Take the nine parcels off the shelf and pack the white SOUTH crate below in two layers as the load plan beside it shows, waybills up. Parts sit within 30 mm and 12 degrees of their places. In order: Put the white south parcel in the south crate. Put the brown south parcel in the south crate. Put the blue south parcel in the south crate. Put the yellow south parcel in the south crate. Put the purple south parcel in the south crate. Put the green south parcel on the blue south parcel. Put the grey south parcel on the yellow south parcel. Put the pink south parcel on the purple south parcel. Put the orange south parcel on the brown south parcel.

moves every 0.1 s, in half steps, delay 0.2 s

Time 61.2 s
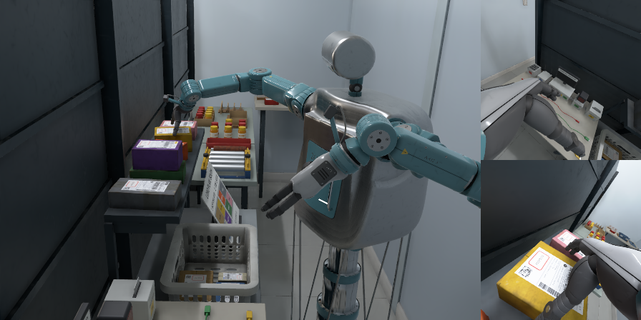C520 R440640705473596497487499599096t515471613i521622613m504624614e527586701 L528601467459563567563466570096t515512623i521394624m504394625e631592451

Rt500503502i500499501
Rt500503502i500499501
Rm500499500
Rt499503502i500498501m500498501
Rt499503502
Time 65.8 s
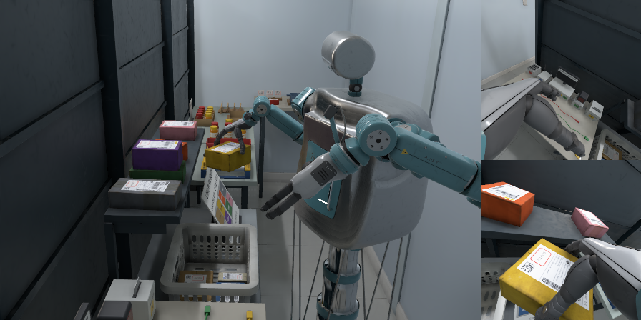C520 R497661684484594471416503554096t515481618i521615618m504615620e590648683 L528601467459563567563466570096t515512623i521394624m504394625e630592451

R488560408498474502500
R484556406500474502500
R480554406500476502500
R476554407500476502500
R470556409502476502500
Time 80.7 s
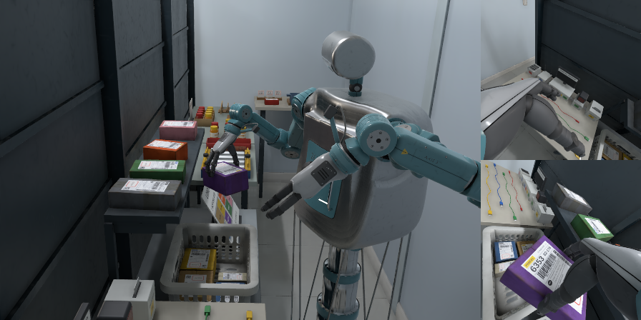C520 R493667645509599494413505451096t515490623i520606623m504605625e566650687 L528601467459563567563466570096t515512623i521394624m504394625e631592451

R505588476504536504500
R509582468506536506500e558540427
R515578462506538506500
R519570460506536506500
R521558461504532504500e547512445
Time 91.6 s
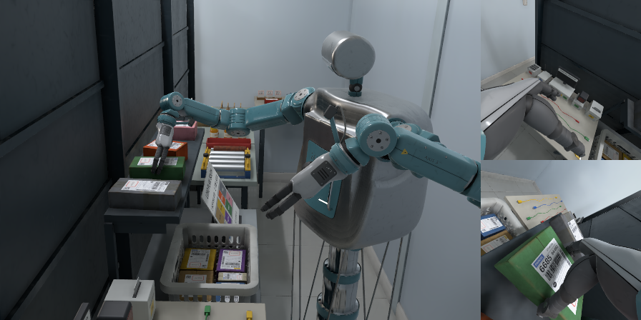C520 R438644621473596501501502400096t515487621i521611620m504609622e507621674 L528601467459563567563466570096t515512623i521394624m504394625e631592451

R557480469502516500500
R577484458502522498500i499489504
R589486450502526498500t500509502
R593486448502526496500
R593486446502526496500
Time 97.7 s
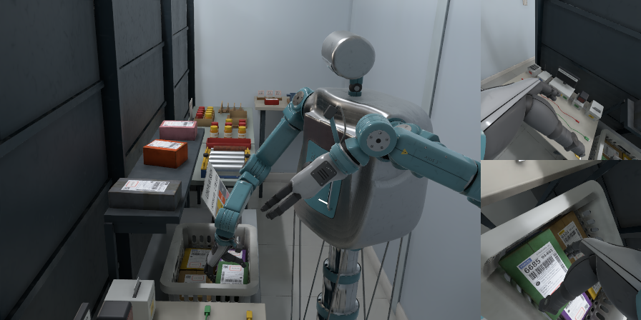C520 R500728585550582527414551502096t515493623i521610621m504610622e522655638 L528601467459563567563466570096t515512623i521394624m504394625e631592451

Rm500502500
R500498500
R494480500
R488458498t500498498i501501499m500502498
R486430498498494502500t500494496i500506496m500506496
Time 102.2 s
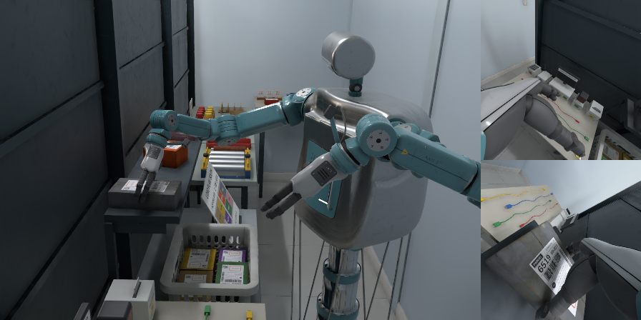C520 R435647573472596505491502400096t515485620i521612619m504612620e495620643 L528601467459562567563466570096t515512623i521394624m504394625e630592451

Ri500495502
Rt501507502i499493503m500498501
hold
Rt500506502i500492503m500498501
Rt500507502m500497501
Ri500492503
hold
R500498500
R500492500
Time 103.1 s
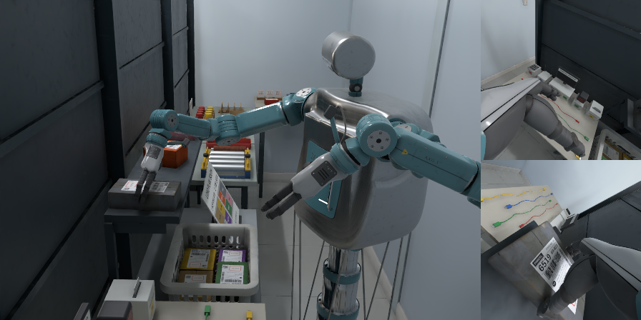C520 R435647573472596505491502400096t515487622i521612620m504610622e495620643 L528601467459562567563466570096t515512623i521394624m504394625e631592451

R498486500
R500482500
R500482500
R500486500
hold
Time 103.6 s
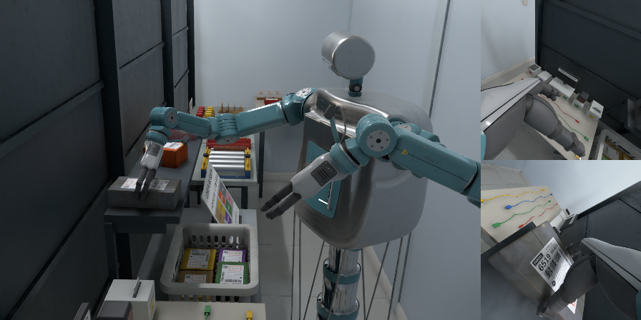C520 R435643573472596505491502400096t515488622i521612620m504610622e495619643 L528601467459562567563466570096t515512623i521394624m504394625e631592451

hold
hold
R518490500t499509502i500489504m500496502
R542480499500504500500
R572480498500508500500t499510502m500496501e509508538
R596486498500510500500
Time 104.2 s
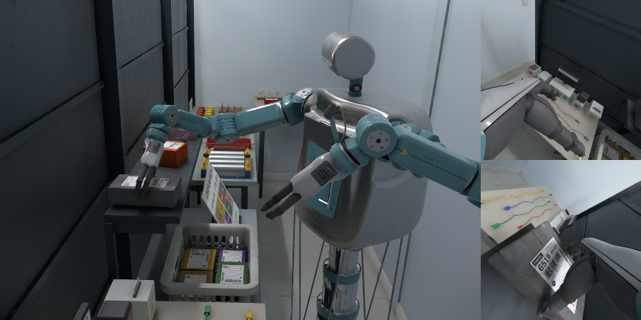C520 R439641573472596505489502401096t515487622i522611621m504609623e495619645 L528601467459562567563466570096t515512623i521394624m504394625e630592451

R610492497500512500500i499490503
R612492495500512500500
R612490495500514500500
R612490495502516498500
R614494495502518498500
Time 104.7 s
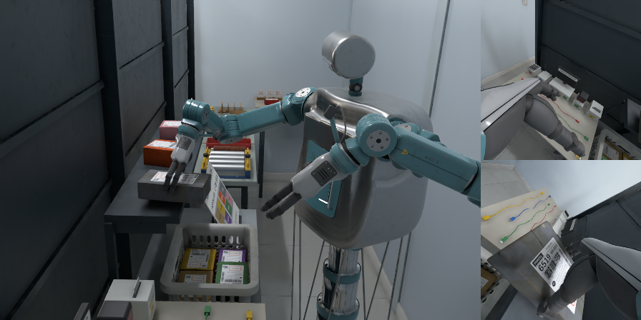C520 R464639572472596508480502402096t515488622i521610621m504609623e498623654 L528601467459562567563466570096t515512623i521394624m504394625e631592451

R612502495502520498500
R600520500502526498500
R586542506502530496500
R560568515502534496500
R535590525502536496500
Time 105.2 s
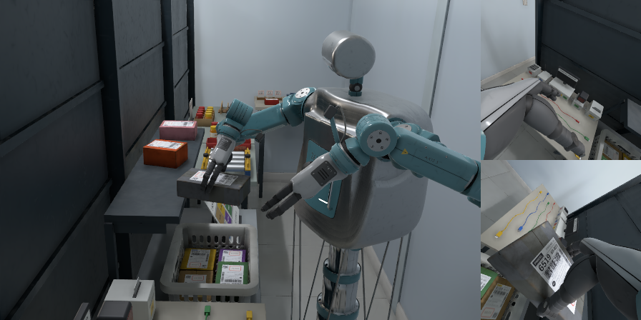C520 R492641572475596515461504408096t515488622i521610621m504609623e500629649 L528601467459562567563466570096t515512623i521394624m504394625e631592451

R513600536502536496500
R497598546502536498500
R483592556500538500500
R476584565500538502500
R470576571500538502500e536506563
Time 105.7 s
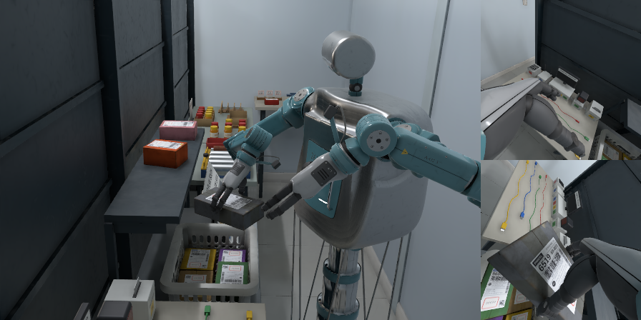C520 R498665581484596523433506426096t515488622i521610621m504609623e511640658 L528601467459562567563466570096t515512623i521394624m504394625e631592451

R466570573500538502500e531498559
R462566573500538502500e529498551
R458562573500538502500e529498543
R458560573500538502500e525496535
R456560571500538502500e521496528
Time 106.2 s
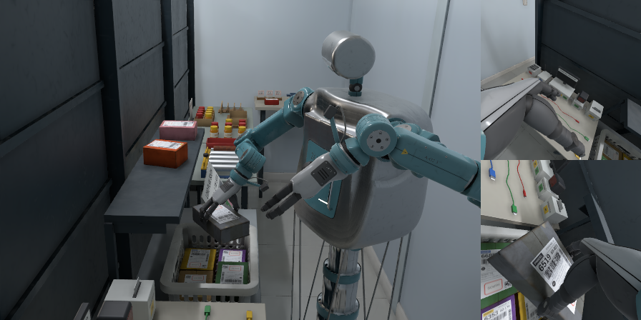C520 R489685600491596527411504454096t515488622i521610621m504609623e519641673 L528601467459562567563466570096t515512623i521394624m504394625e631592451

R456560569500538502500e516500520
R456558567500538502500e514502514
R459550561500534502500
R467542553500528500500
R475530539500520500500
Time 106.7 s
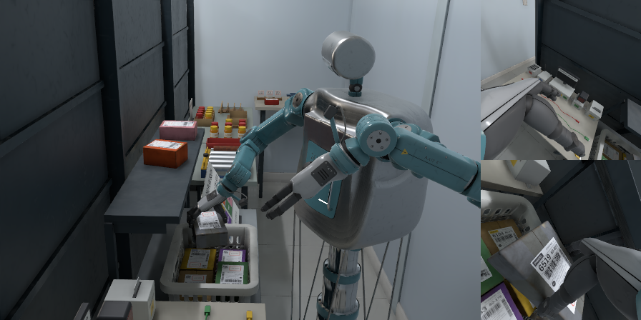C520 R478701619500596529401503488096t515488622i521610621m504609623e524641678 L528601467459562567563466570096t515512623i521394624m504394625e631592451

R485520524500514500500
R492510512500508502500
hold
hold
hold
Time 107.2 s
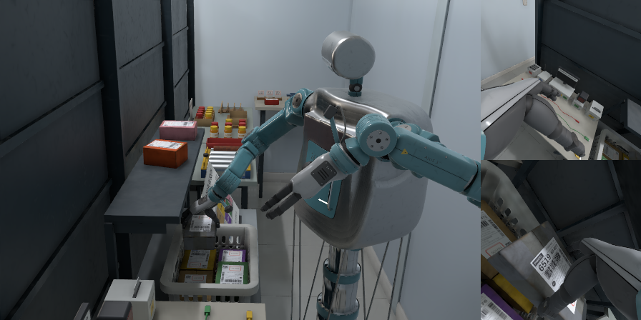C520 R473707627503596528400503503096t515488622i521610621m504609623e525642678 L528601467459563567563466570096t515512623i521394624m504394625e631592451

R500516498t499509502i500489504
R498534498
R498548498
R498556500502500502500
R498560500
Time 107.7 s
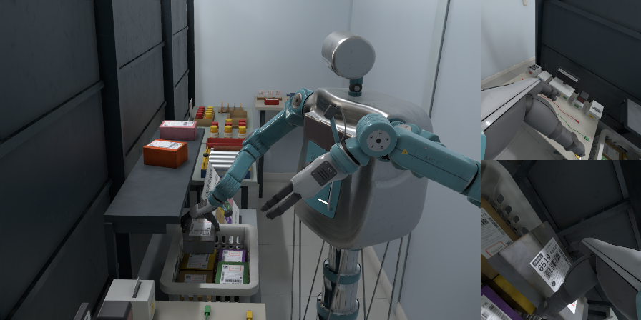C520 R473713626503596529400503503096t515487622i522611621m504609623e526644676 L528601467459563567563466570096t515512623i521394624m504394625e631592451

R498558500
R498552502e502514482
R498548502
R498540500
R500532500
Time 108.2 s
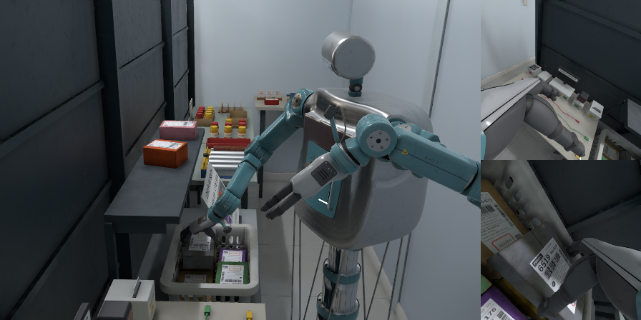C520 R472728627502595530400502503096t514487622i522610621m504609623e527649670 L528601467459563567563466570096t515512623i521394624m504394625e630592451

R500524500
R500520500t500507502i499492503m500498501
R500512500t500502500i500497501m500499500
Rt500499500i500500499m500501500
Rt500499499i500501499m500502499
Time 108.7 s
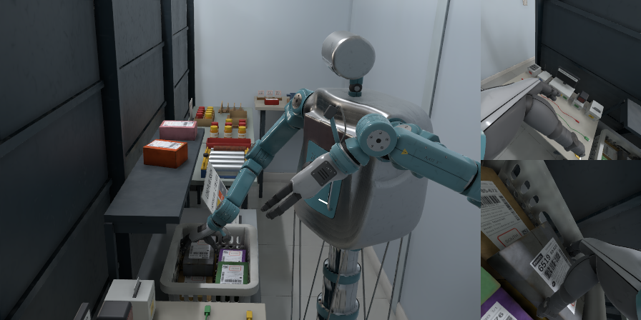C520 R472734627502596530400502502096t514486621i522611621m504609623e528652667 L528601467459562567563466570096t515512623i521394624m504394625e630592451

Rt500501500i500499500m500500499
R504502502500500502500t500501500i500501500m500501499
R506500502500500508500t500498499i500502499m500502498
R508494502500500520500i500502499m500503499
R508488500501500532500m500502499
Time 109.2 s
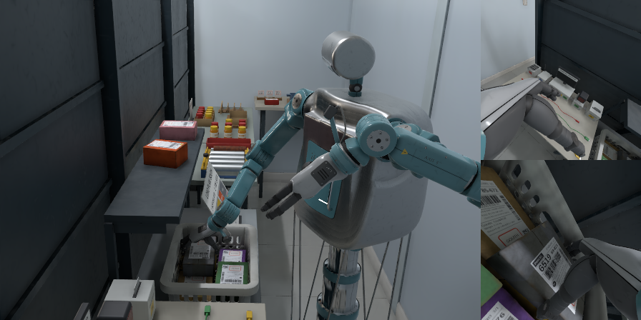C520 R472734627498596530400498502096t514484620i522614619m504612621e529652668 L528601467459562567563466570096t515512623i521394624m504394625e630592451

R506484500501500538500i500499500m500501500
R502482498501500540500t501499500i499499501m500499501
R498482500501500540500t501500500i499501500m500501500
R494484500501500536500t501506502i500498501m500499500e512510492
R484486500501500530500t501500500i500499501m500501500
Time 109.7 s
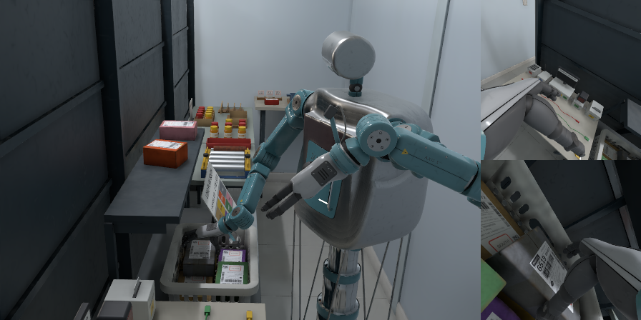C520 R472730627469590530406467502096t515482619i521614619m504613621e536655669 L528601467459562567563466570096t515512623i521394624m504394625e631592451

R480490500501500522500t500504501i500497501m500499500
R486494500500500512500t500507502i500495502m500497501
Rt500511503i500494502m500496501
Rt500505502i500499501m500499501
Rt500502501i500502499m500501500
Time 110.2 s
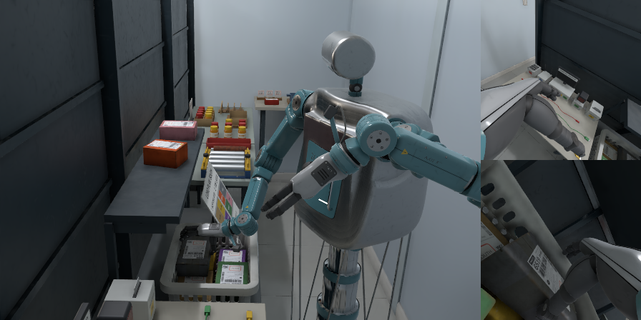C520 R469728627455584530412452502096t515486621i521609621m504611622e536656667 L528601467459562567563466570096t515512623i521394624m504394625e631592451

Rt500502501i500501499m500501500
R496500500t500495498i500502499m500501500e516508498
Rt500495498i500502500m500501500e536518495
Rt500495498e546522493
Rt500498499e548522489
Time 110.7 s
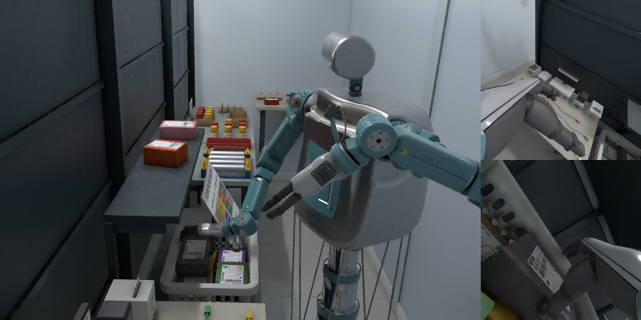C520 R468728627455584530412452502096t515482620i521611620m504612622e540658666 L528601467459562567563466570096t515512623i521394624m504394625e631592451

Rt500501500e550522485
Rt500502501e550520481
Re550520479
Re547518475
Re537514477
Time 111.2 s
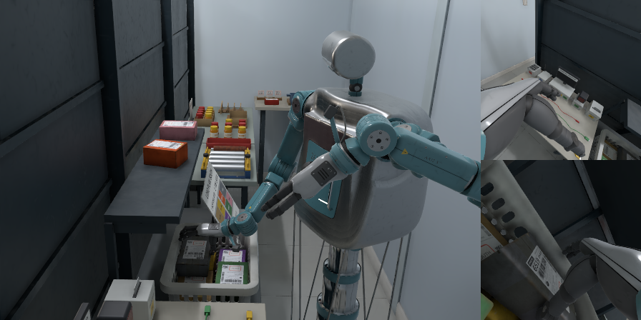C520 R469728627455584530412452502096t515481619i521612621m504612622e552664662 L528601467459563567563466570096t515512623i521394624m504394625e631592451

hold
R500500502
hold
hold
R506480498
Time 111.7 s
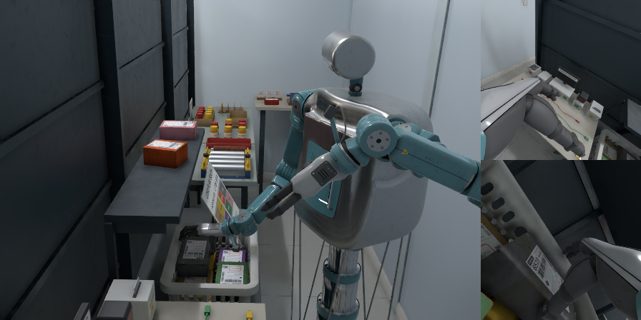C520 R469728627455584530412452502096t515481620i521612621m504612622e557665659 L528601467459563567563466570096t515512623i521394624m504394625e631592451

R512462500
R512458502500500492500
R506462502500500482500
R502462500501500474500
R502462500501500466500
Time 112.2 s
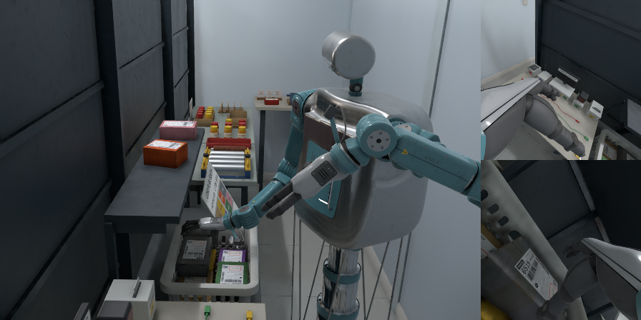C520 R471719627462588530408460502096t515481620i521612621m504612622e559664664 L528601467459562567563466570096t515512623i521394624m504394625e631592451

R502462500499500464500
R504462498499500462500
R504464498499500464500
R502466498499500468500
R504462500499500476500
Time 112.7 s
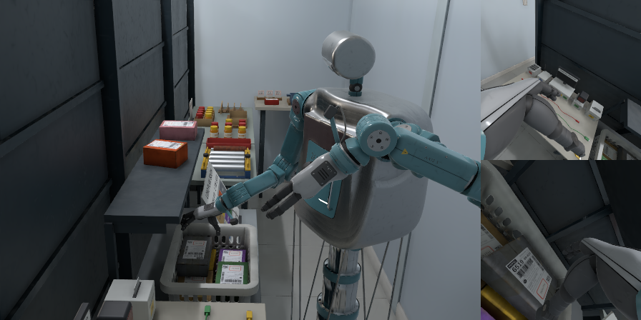C520 R473710627489595530401488502096t515482620i521612621m504612622e553662666 L528601467459562567563466570096t515512623i521394624m504394625e631592451

R506454504500502482500t500497498i500503498m500503498
R512452520498508492500t499494497i500506496m500506496e490490518
R517456540496514502500t499495497
R528458563494522506500t498497498
R534458583494530508500t500499499
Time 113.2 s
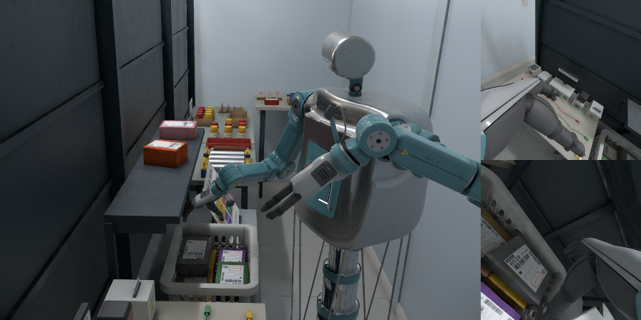C520 R476699631502596528400500507096t514477617i521617618m504617618e549660669 L528601467459562567563466570096t515512623i521394624m504394625e631592451

R536460595494534510500t501499499
R534460597494534510500
R530458597494534508500t501500500
R528454595494534508500
R522450596494534510500
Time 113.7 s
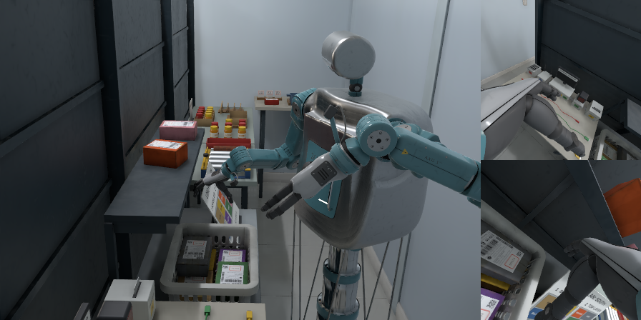C520 R485688654501598521407494536096t515476616i521618617m504618618e563654682 L528601467459562567563466570096t515512623i521394624m504394625e631592451

R518446594494534510500
R512442592494534510500e526484517
R508438588494534510500e512486514
R500432586496534510500e498490510
R496430584496532510500e486492508
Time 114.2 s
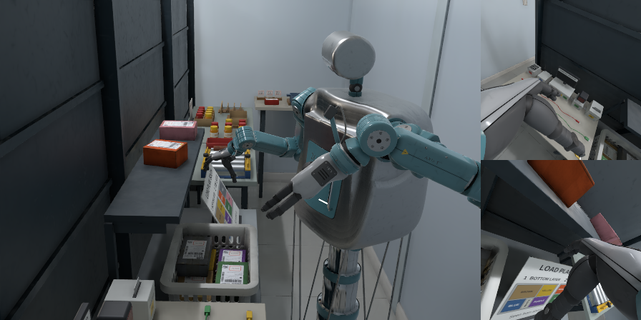C520 R489671681497599513425489566096t515476616i521618617m504618618e573649687 L528601467459562567563466570096t515512623i521394624m504394625e631592451

R488430582494532512500e472492511
R480430578494532512500
R470430577496530512500
R464434577496528512500
R456438577494528512500
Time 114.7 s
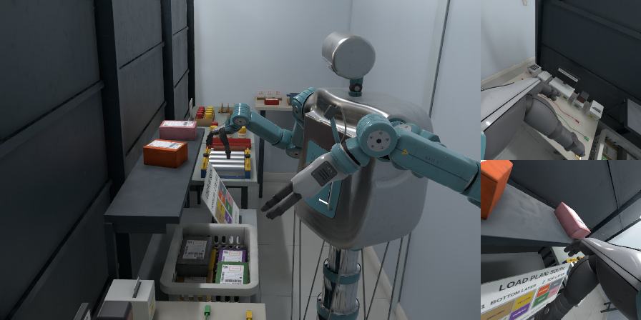C520 R484652702490599510448486585096t515476616i521618617m504618618e564647690 L528601467459562567563466570096t515512623i521394624m504394625e631592451

R448442575494530512500e431460524
R440448573494528510500
R434456572492528510500
R426468572492528512500
R422476570492526512500
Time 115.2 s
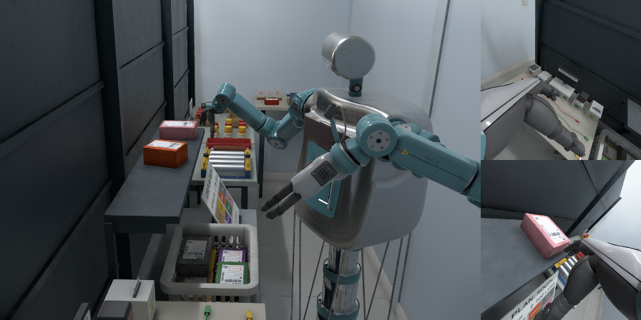C520 R468639722482598506474490596096t515476616i521618617m504618618e546637695 L528601467459562567563466570096t515512623i521394624m504394625e630592451

R418486568490526510500
R418492566490526510500e436428506
R425498560492522510500
R437502549494518508500
R453504537496514506500
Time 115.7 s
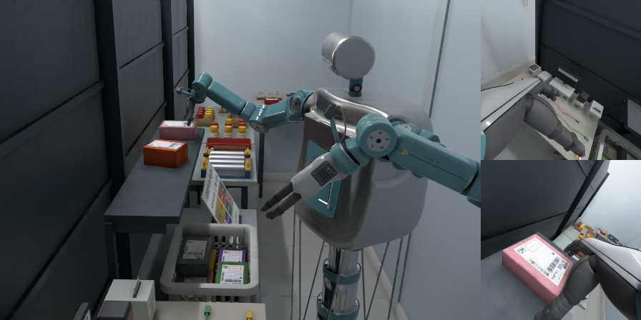C520 R450636738476597502495497600096t515476616i521618617m504618618e528620697 L528601467459563567563466570096t515512623i521394624m504394625e630592451

R469502525498510504500
R482502510
R492502502
hold
R498500500500500502500
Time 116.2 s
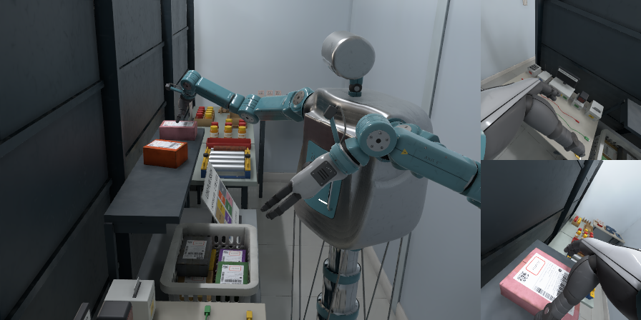C520 R442636743473596501503500600096t515476616i521618617m504618618e520613694 L528601467459563567563466570096t515512623i521394624m504394625e630592451

R498502500t500501501i500497502m500498502
R498514500t500502501i500499501m499500500
R498526500t500506503i500496502m500499501
R498534500t500502501i500499500
R496534500t500503501i500497501m500498501
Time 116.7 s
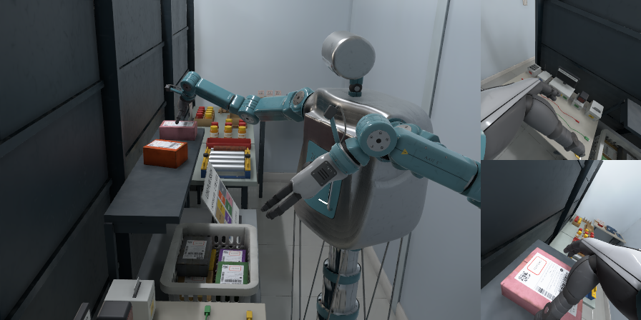C520 R442639744473596501503500600096t515480618i521615619m504617619e521614693 L528601467459562567563466570096t515512623i521394624m504394625e630592451

R496530500t500498499i500499501m500498501
R498522500t500499500i500501500m500499500
R500512500t500504502i500498501m500498501
R500504500t501500500i500499500m500501500
Rt500504501i500497501m500499500
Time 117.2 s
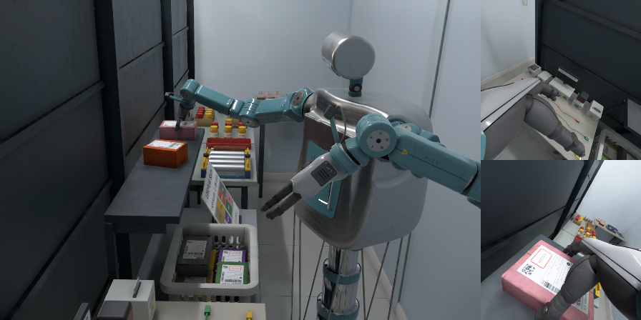C520 R441645744472596501503500600096t515481619i521613619m504615620e521617692 L528601467459562567563466570096t515512623i521394624m504394625e630592451

Rt500506502i500496502m500498501
Rt500509503i500494502m500496501
Rt500508503i500495502
Rt500508502i500494502m500497501
Rt500508502
Ri500493503m500498501
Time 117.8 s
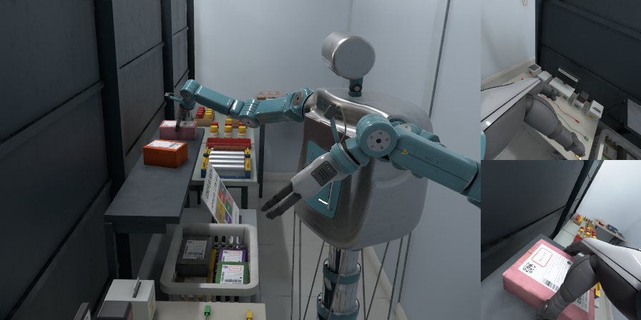C520 R441645744472596501503500600096t515486621i521610621m504611621e521617692 L528601467459562567563466570096t515512623i521394624m504394625e630592451

Ri499492503m500497501
Ri499491503
Ri499490503m500497501
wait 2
R500498500
R500494500
R498488500
R500482500
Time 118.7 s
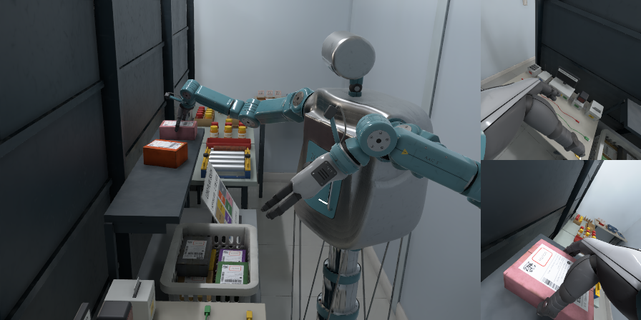C520 R441645744473596501503500600096t516488622i521610621m504610622e521617692 L528601467459563567563466570096t515512623i521394624m504394625e630592451

R500482500
R500484500
hold
hold
hold
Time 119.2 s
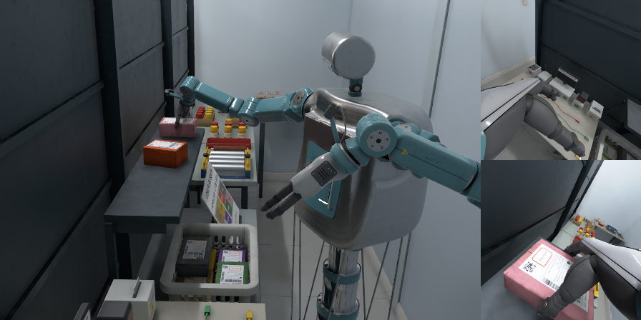C520 R441641744473596501503500600096t516488622i521610621m504610622e520615693 L528601467459563567563466570096t515512623i521394624m504394625e630592451

R518490504502496502500t498509502i500489504m500497501
R538484507504492504500m500496501
R556484511506488506500
R566492512506486506500t500510502
R574496512506486506500
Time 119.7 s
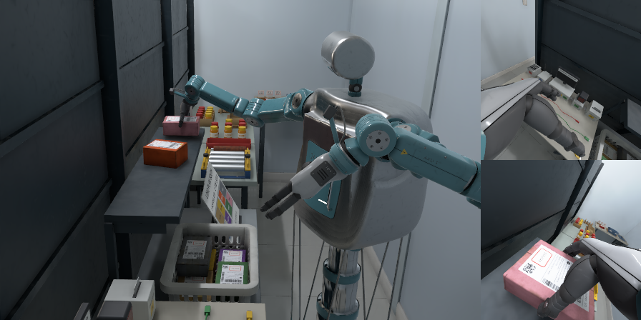C520 R449639745469595503496496600096t514488622i521609622m504609622e529619697 L528601467459562567563466570096t515512623i521394624m504394625e630592451

R588500514508484506500t501510502
R604500514508482506500
R616502507508482504500
R616504499508482500500
R612510489506482496500
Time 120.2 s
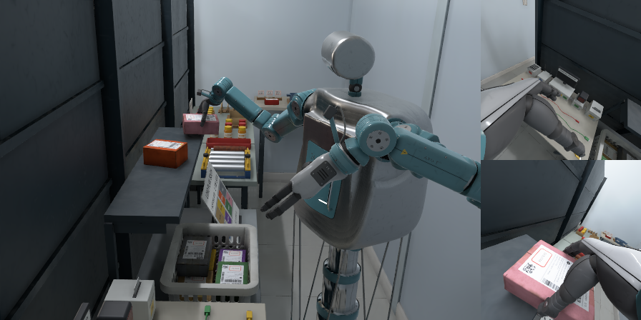C520 R475639748464593504481488597096t514488622i521610622m504609622e550637696 L528601467459562567563466570096t515512623i521394624m504394625e630592451

R604520480504482492500
R587538466500480488500e575534472
R567558452496476484500
R539574443492474480500
R510584436490474480500
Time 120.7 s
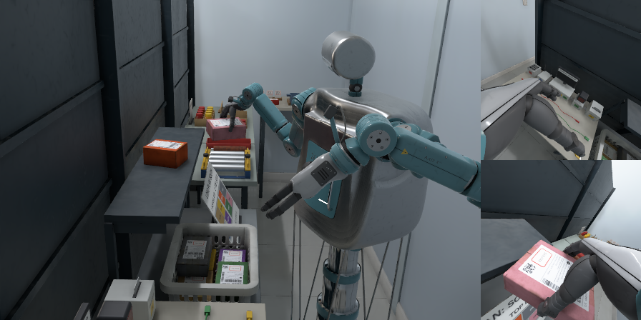C520 R499648739472596499462489592096t515488622i521610622m504609622e571648689 L528601467459562567563466570096t515512623i521394624m504394625e630592451

R490584428490476482500
R478580424490476482500
R472570419488474484500
R470562413488474486500
R468548407490474490500
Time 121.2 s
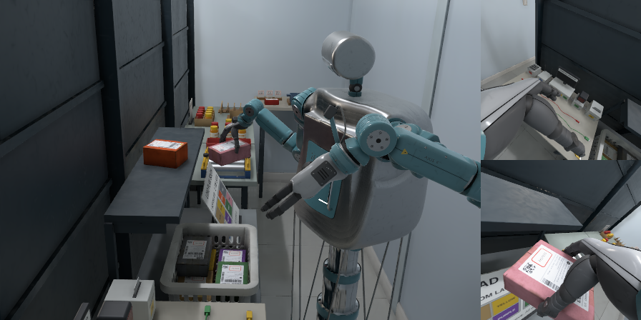C520 R496669719490598486441505580096t515488622i521610622m504609622e575653682 L528601467459563567563466570096t515512623i521394624m504394625e630592451

R468536401490472492500t501509502i499488503
R470524397490472496500
R474514395490472498500
R477508393492470500500
R481508390492470500500e494508486
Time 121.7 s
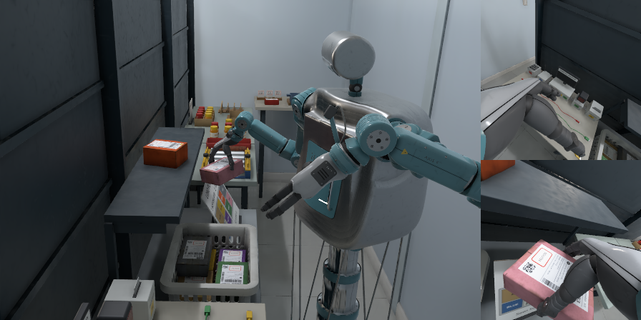C520 R489677694499597477425514564096t515488622i521609622m504609623e573657677 L528601467459563567563466570096t515512623i521394624m504394625e630592451

R485512390492470502500e500510484
R491518392492470504500
R502530396494470504500
R508542400496468506500
R518554406498468508500
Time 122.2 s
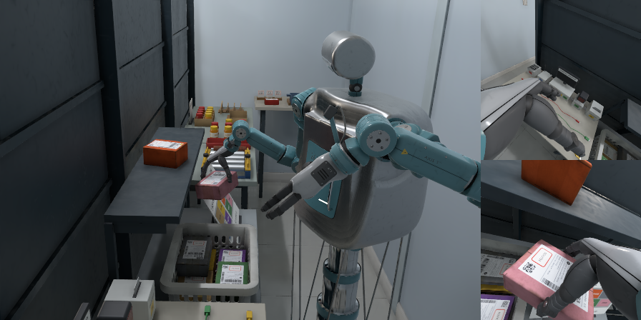C520 R486682663504596472408515537096t515487622i521609622m504609623e573660672 L528601467459563567563466570096t515512623i521394624m504394625e631592451

R526560411498470510500
R532564415498472510500
R536562421500474512500e556486497
R536554429500478514500e550478517
R535544439500480512500e542482509
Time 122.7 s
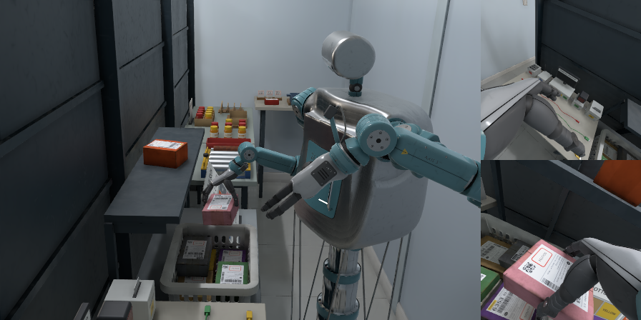C520 R493697642503596473401507514096t515487622i521609622m504609623e586661665 L528601467459562567563466570096t515512623i521394624m504394625e631592451

R527532453500486510500e528486505
R519520468500490508500e516486514
R510508484e506492514
hold
hold
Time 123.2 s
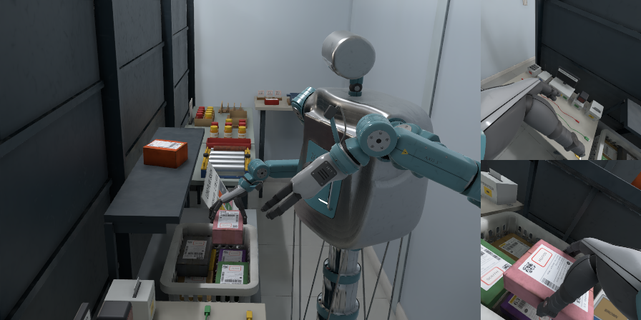C520 R499705631498597474400498502096t515487622i521609622m504609623e593657668 L528601467459563567563466570096t515512623i521394624m504394625e631592451

R500500502
R500502502
R502518502
R502538502t499509502m501497501
R502554502498500500500
R502560502
